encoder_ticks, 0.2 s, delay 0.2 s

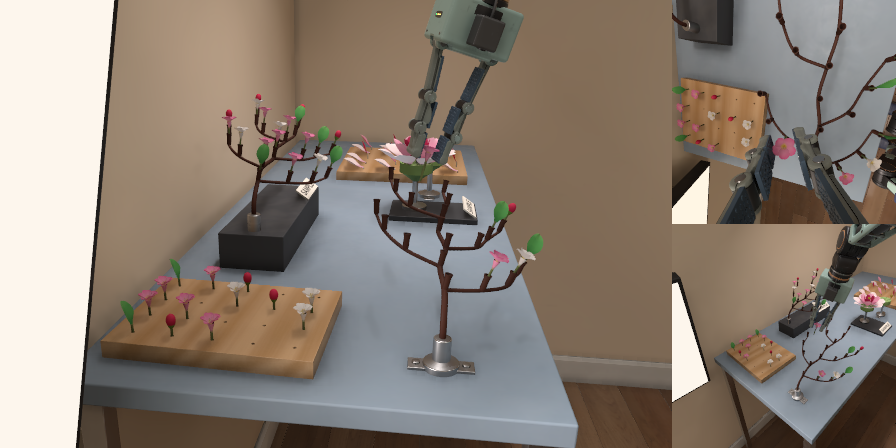R joints 36 14 2 106 16 49 24, 471 -236 244, 28 6 -96, -88 -37 -29, 25. Torso joints 403. Base. Camera 472 582 401, 14 -94 -31, -99 -15 1
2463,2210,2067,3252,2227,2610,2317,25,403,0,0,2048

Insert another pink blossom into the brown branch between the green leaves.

2529,2164,2023,3411,2323,2513,2317,24,403,0,0,2048
